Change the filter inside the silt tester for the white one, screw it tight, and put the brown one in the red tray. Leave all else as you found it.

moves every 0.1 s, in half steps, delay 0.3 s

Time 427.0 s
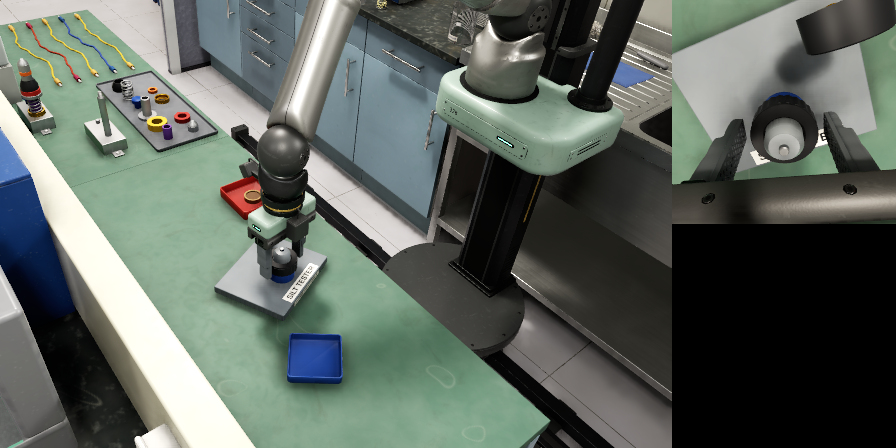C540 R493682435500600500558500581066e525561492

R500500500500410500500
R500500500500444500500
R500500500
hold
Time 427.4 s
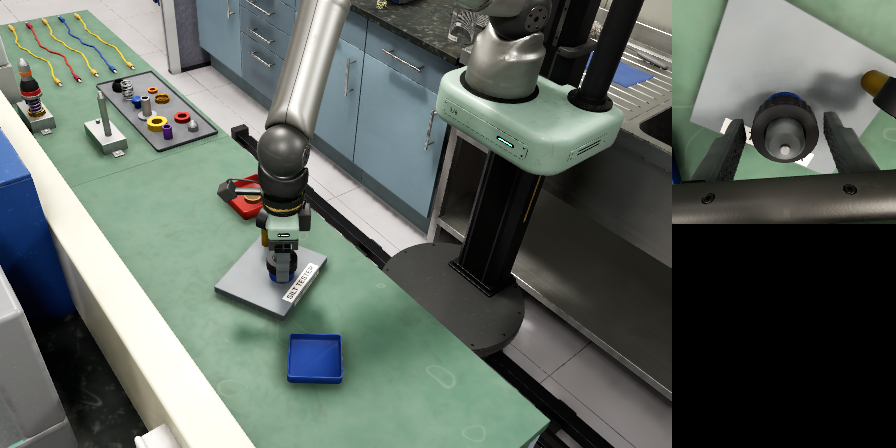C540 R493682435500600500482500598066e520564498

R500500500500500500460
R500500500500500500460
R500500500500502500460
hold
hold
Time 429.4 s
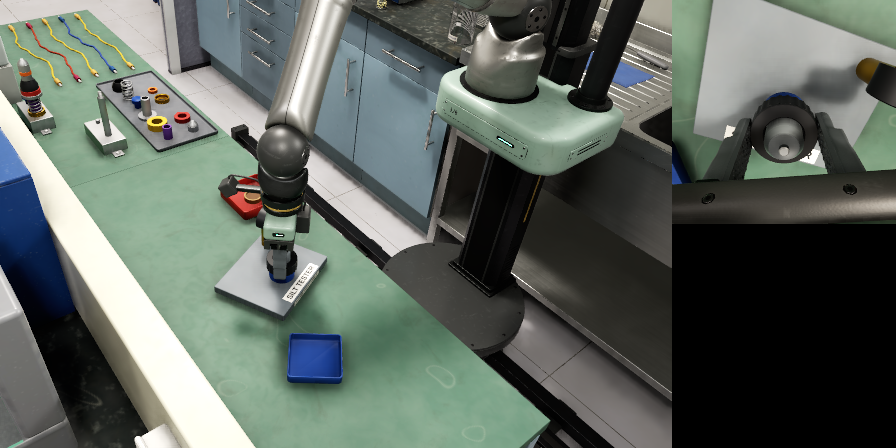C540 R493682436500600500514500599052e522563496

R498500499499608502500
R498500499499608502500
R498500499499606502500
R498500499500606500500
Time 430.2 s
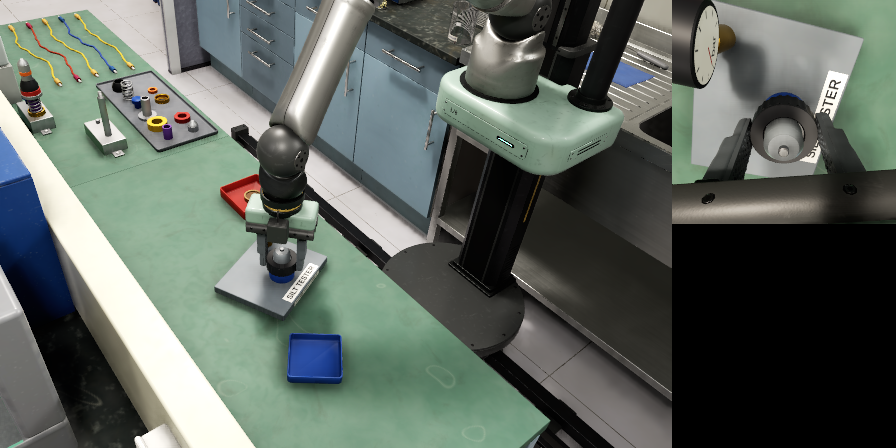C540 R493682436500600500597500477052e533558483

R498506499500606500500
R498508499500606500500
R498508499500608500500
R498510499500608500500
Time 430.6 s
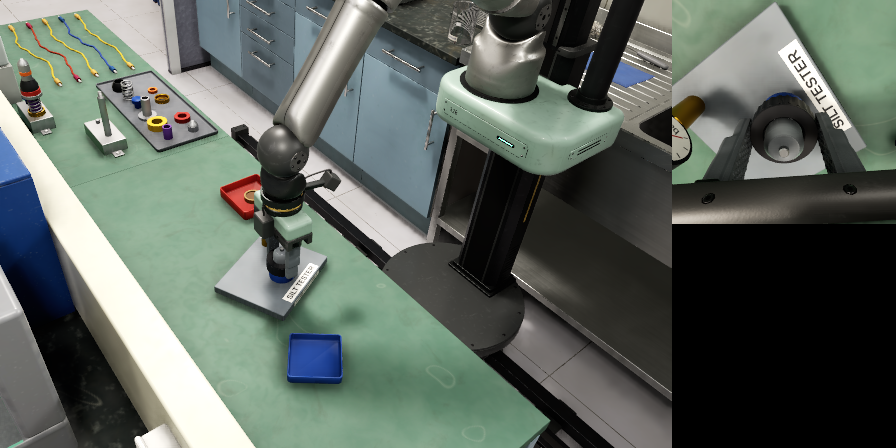C540 R493682436500600500547500412052e539557477

R498510499500608500500
R498510499500608500500
R498510499500606500500
R498510499500598500500
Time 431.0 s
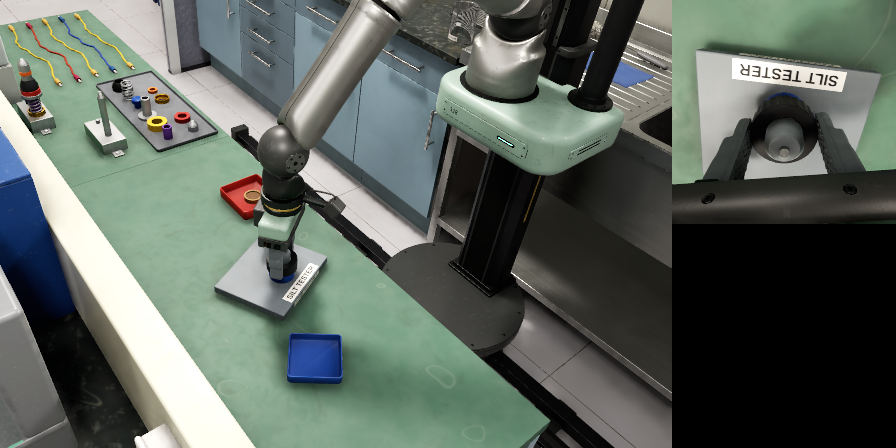C540 R493682436500600500467500406052e545558470

R498510499500586500500
R498510499500552500500
hold
hold
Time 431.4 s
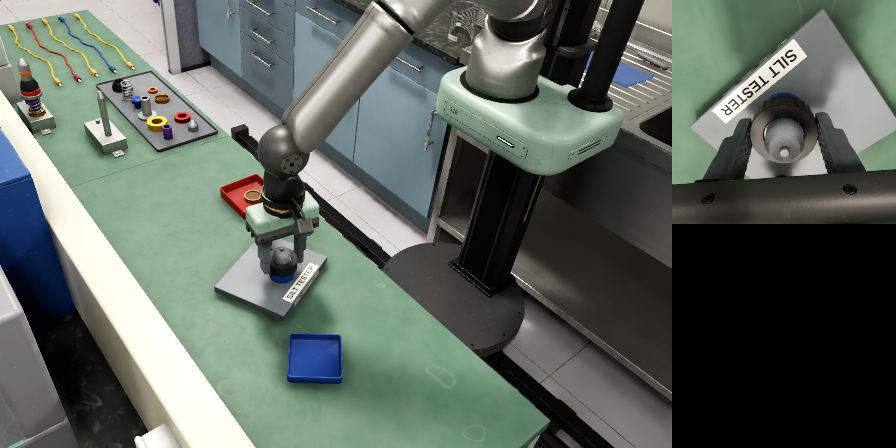C540 R493682436500600500409500458052e551561464

R498510499500520500500
R498510499500538500500
R498510499500526500500
R500510497500508500500
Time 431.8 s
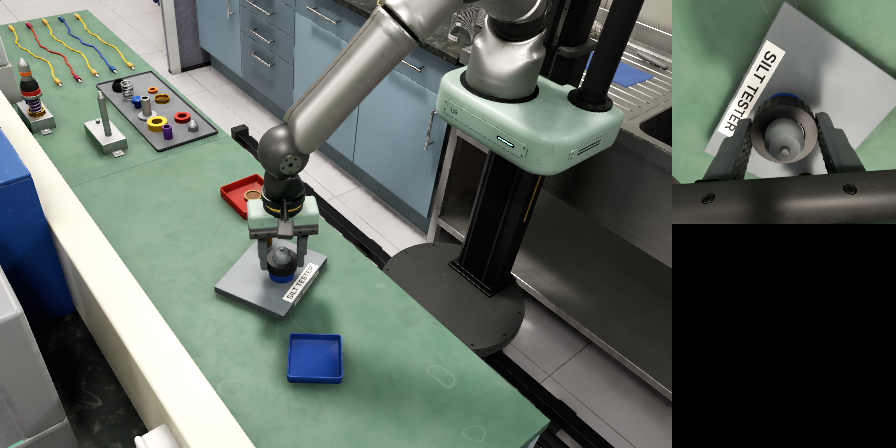C540 R493683436500600500402500481052e553562463

hold
hold
R498510499500520500500
R498510499500538500500
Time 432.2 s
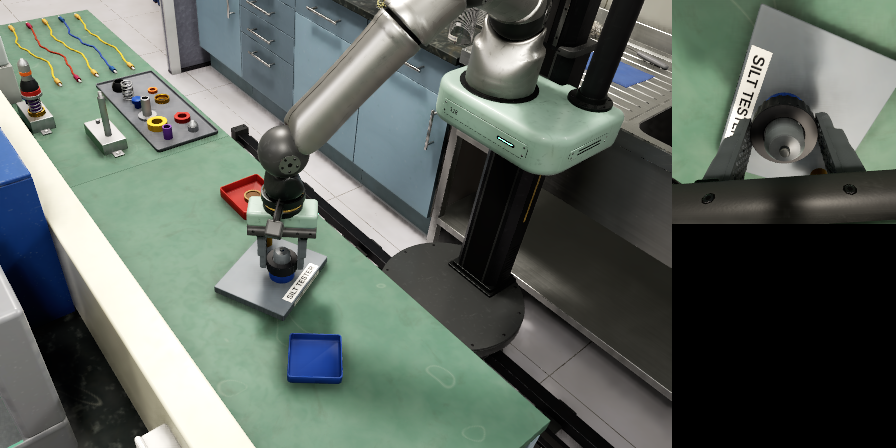C540 R493683436500600500400500500052e555562461

R498510499500528500500
hold
hold
R500510497500522500500
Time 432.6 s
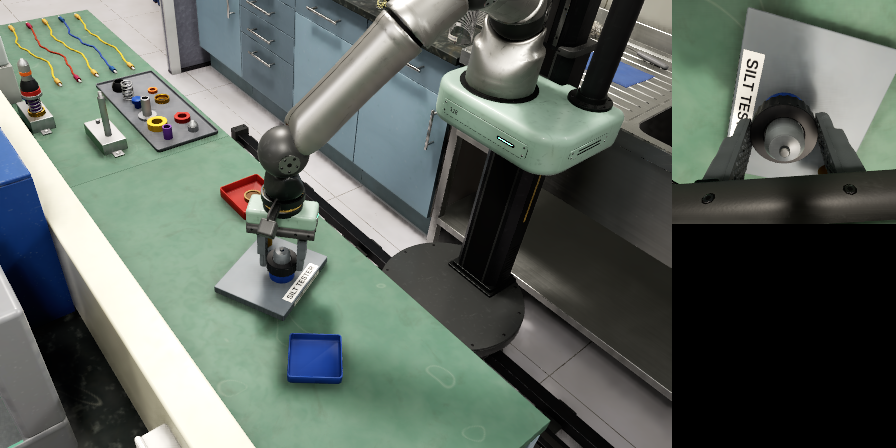C540 R493683436500600500401500515052e556563460

R500510497500542500500
R500510497500532500500
hold
R500510500
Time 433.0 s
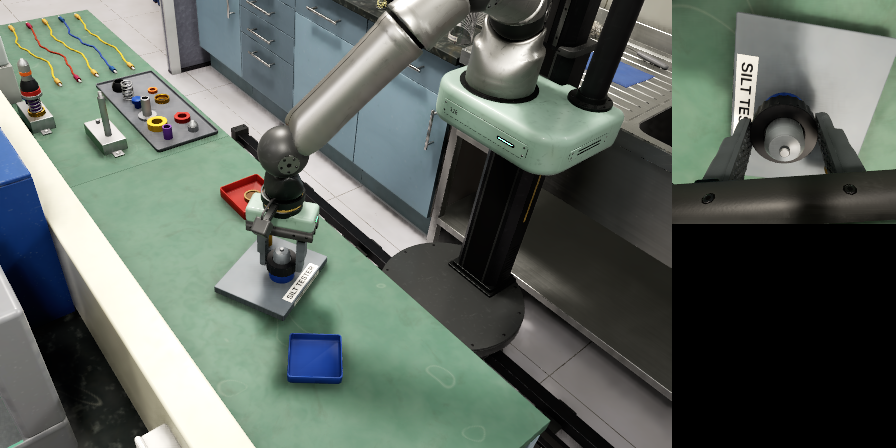C540 R493683436500600500403500525052e556564460

hold
hold
R501510498500510500500
R501510498500518500500
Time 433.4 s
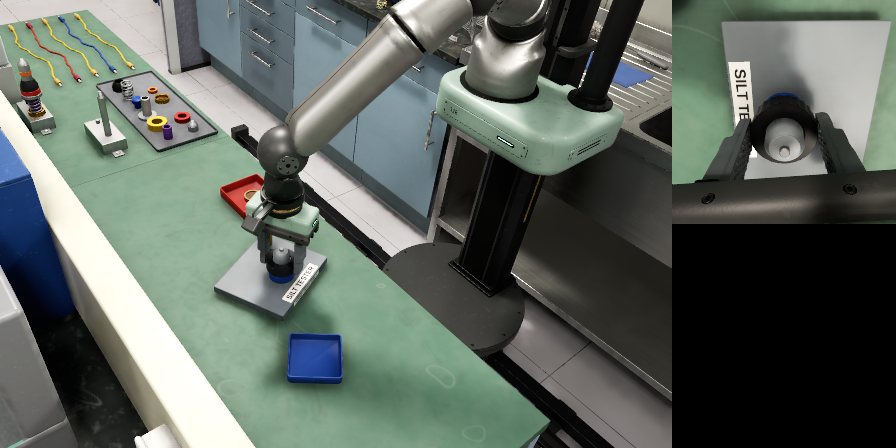C540 R493683436500600500407500536052e557564459

hold
hold
R502504501500504500500
R502500501500502500518
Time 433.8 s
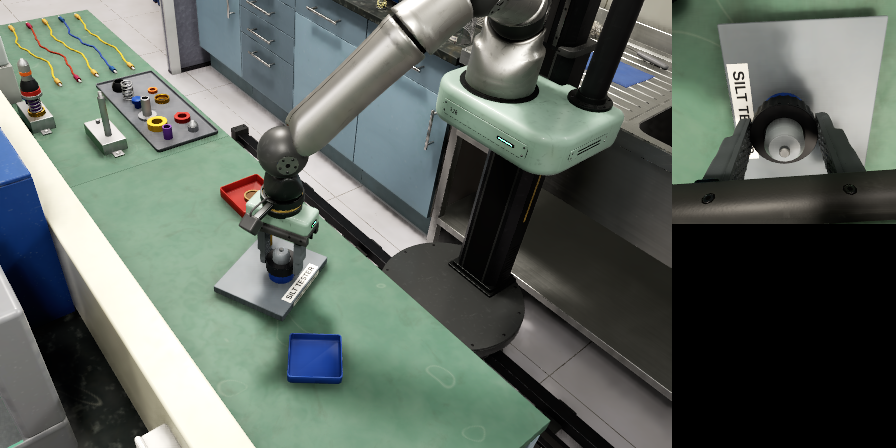C540 R493683435500600500409500541052e557565459

hold
hold
R502500501500500500500
R501498498
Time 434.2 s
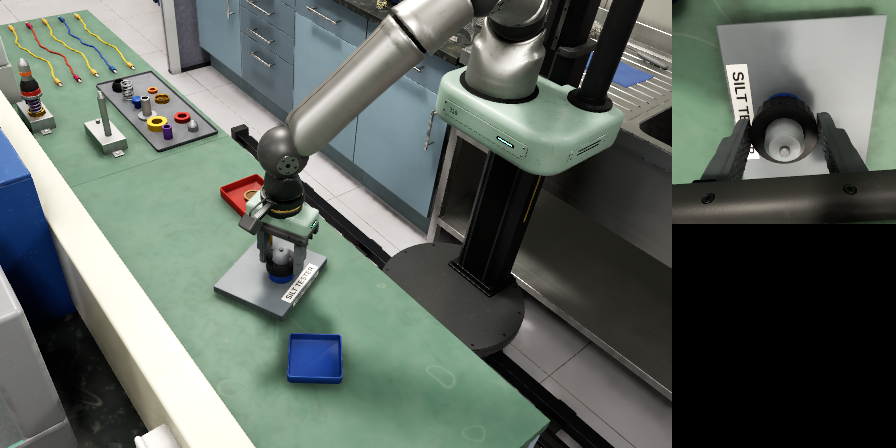C540 R493683435500600500409500542069e558564459

R500486500
R500468500
R502452501
R502440501
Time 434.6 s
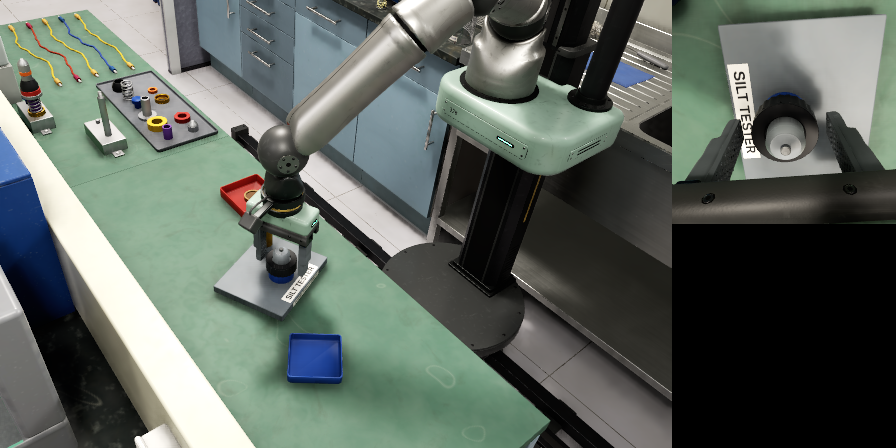C540 R493682435500600500409500542070e558564459

R500432503
R500428500
R501442498
R500462500
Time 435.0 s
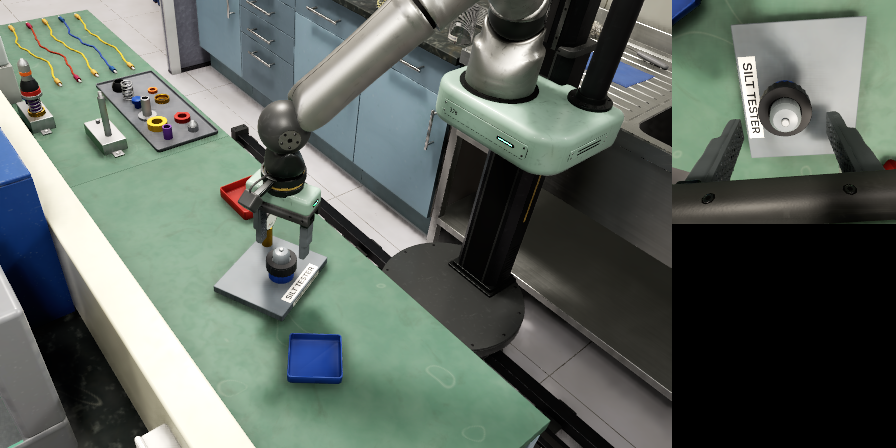C540 R493670436500600500409500542070e560558461

R499484502
R500496500
hold
R500500500
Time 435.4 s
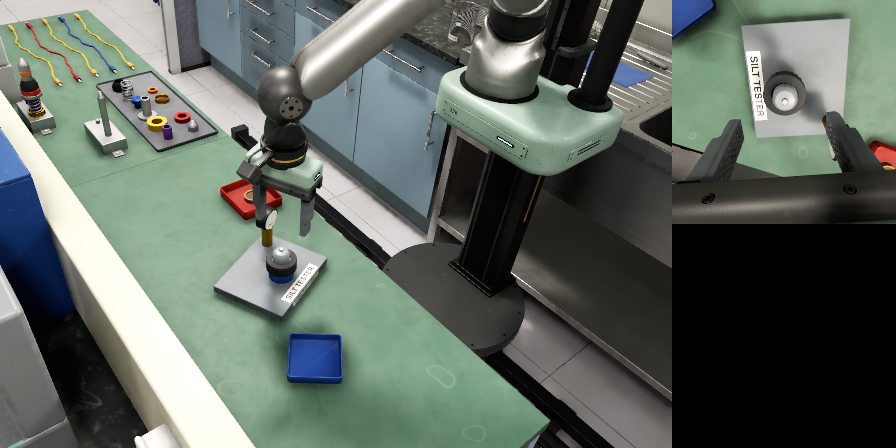C540 R493659436500600500409500542070e564551463

hold
hold
hold
hold
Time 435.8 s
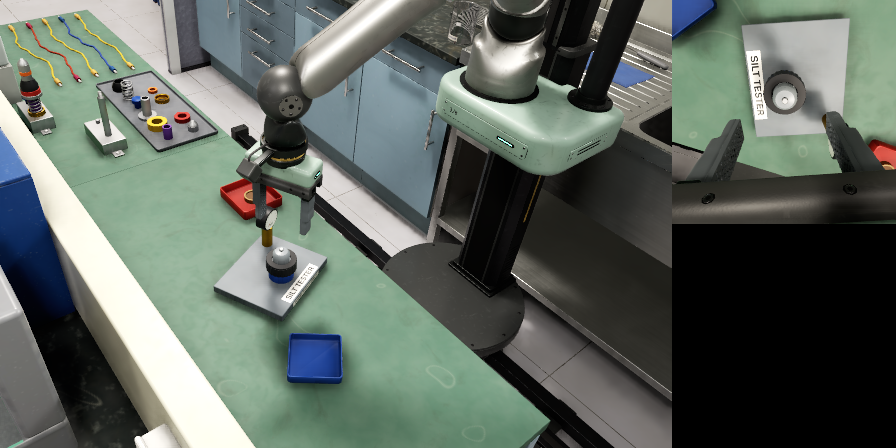C540 R493659436500600500409500542070e564550464

hold
hold
hold
hold
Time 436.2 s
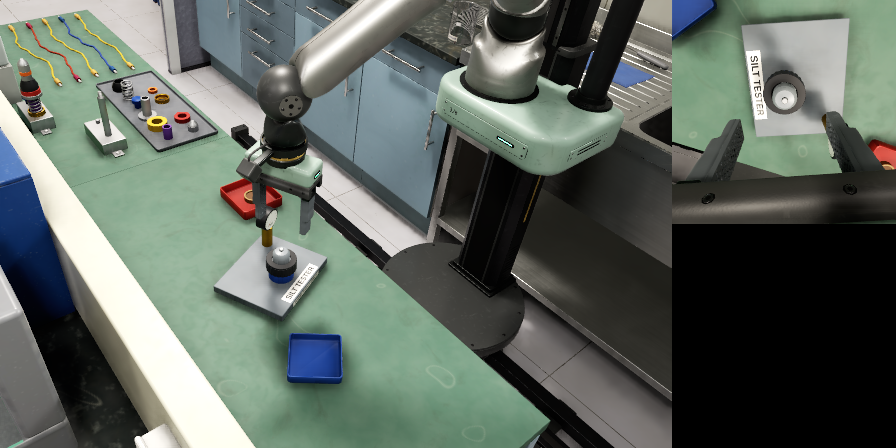C540 R493659436500600500409500542070e564550464

done
